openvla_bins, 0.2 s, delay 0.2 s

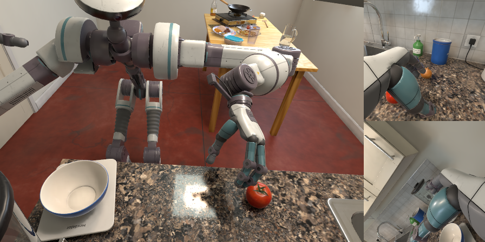R -388 -142 433, 94 30 -15, -29 50 -81, 119, tips 21 -14 152, 30 130 154, 6 130 155. L 110 118 544, -46 89 7, -56 -35 75, 86, tips 21 -5 153, 30 -111 155, 6 -111 155. Camera 1453, 5 -77 -63

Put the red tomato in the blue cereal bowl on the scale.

128 128 128 128 128 128 255 128 128 128 128 128 128 128 128 128 158 130 134 136 108 121 185 128 128 128 128 128 128 128 128 128
